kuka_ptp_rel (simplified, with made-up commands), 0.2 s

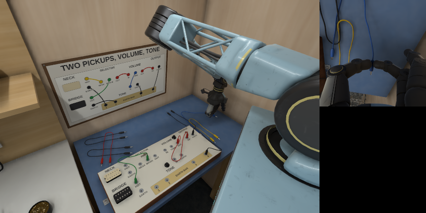R joints 20 84 -56 103 -88 -56 158, 359 -551 56, 1 0 -100, -17 -99 0, 3, tips 0 -15 157, 30 94 176, 0 11 159, -30 108 171. Torso joints 774. Base. Camera 182 341 724, 44 -68 -59, -84 -55 2

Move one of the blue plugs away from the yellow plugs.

PTP_REL {A1 -0.19, A2 -3.06, A3 -1.14, A4 3.09, A5 1.84, A6 -2.03, A7 -5.33}
GRIP(0.0)
SET_middle({middle_x 0.0, middle_y -1.0, middle_z -1.0})
SET_torso({t1 5.4})
